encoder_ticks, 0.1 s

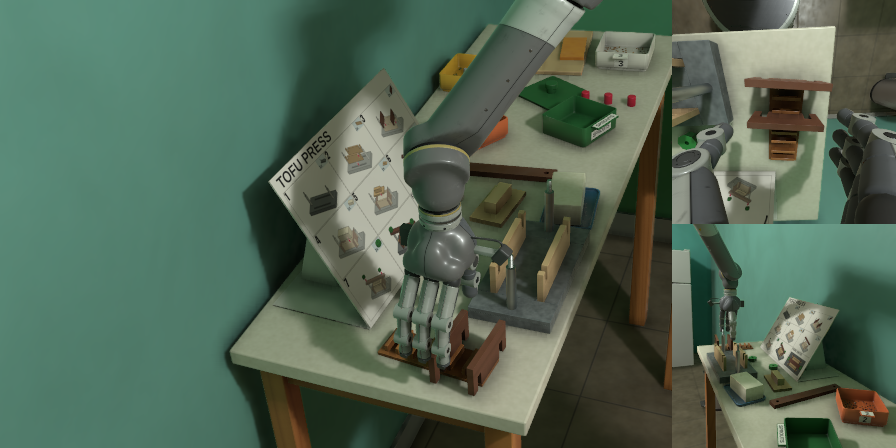R joints -13 36 17 107 -28 45 -64, 533 238 89, 0 0 -100, -3 100 0, 137, tips 0 -82 176, 30 78 178, 0 78 178, -30 79 178. Torso joints 852. Base. Camera -20 1197 1015, 51 -66 -55, -83 -54 -12
1901,2463,2242,3262,1731,2565,1317,137,0,-82,176,30,78,178,0,78,178,-30,79,178,852,0,0,2048

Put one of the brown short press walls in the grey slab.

1899,2468,2240,3264,1731,2557,1322,137,0,-82,175,30,79,178,0,79,178,-30,79,178,852,0,0,2048
